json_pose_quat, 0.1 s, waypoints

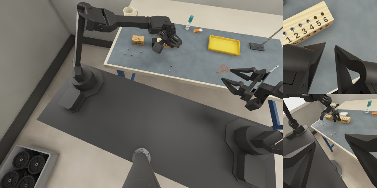R 219 -220 217, 41 83 -38, 88 -46 -6, 66. L 445 50 74, 36 -23 -90, -44 -90 6, 22. Camera -152 21 630, 37 14 -92, 36 -93 0
{"right": {"position": [0.219, -0.220, 0.217], "rotation": [0.309, -0.719, -0.416, -0.464], "gripper": 0.066}, "left": {"position": [0.445, 0.050, 0.074], "rotation": [0.076, 0.952, -0.214, 0.206], "gripper": 0.022}}

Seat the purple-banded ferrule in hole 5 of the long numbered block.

{"right": {"position": [0.219, -0.220, 0.218], "rotation": [0.307, -0.719, -0.417, -0.463]}, "left": {"position": [0.424, 0.040, 0.074], "rotation": [0.074, 0.947, -0.236, 0.206]}}
